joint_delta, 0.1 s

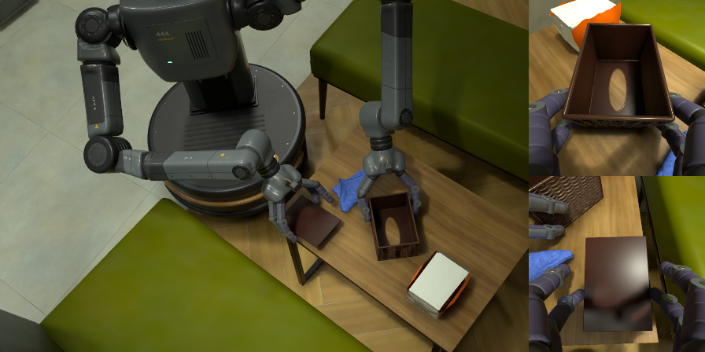R joints 58 8 -73 92 -141 70 -57, 555 276 518, 42 41 -81, 70 -72 -1, 134, tips 22 -80 176, 22 74 177, -22 61 176, -22 -61 176. L joints 4 117 -38 114 -121 9 -37, 566 508 521, 70 3 -71, 3 -100 -1, 108, tips 22 65 176, 22 -62 176, -22 -62 176, -22 65 176. Torso joints 257. Camera 1348 350 2077, -52 -10 -85, 5 99 -15

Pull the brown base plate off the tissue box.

R497500497496497493500501t500499500i500500500m500480500r500520500 L510515491512503497505522t500513500i500485500m500484500r500515500
